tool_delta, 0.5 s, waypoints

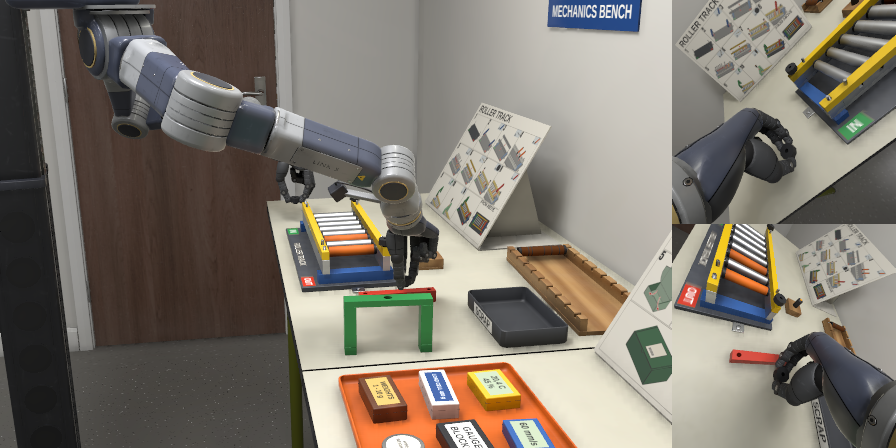R 110 450 1219, 1 100 0, 35 0 94, 18, tips 15 30 124, 24 63 125, 6 63 125, -9 40 61, -21 40 55. L -105 447 1793, 0 100 0, -100 0 0, 17, tips 15 -28 124, 24 -62 125, 6 -59 125, -10 -41 62, -21 -40 56. Base. Camera 511, 0 28 96, 100 2 0

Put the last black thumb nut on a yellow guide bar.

R613546465499501463485t501519494i498492498m500491497r499501496l500501497 L587475458500500511485t501486496i499508498m500507497r500500496l500499497 B500500500
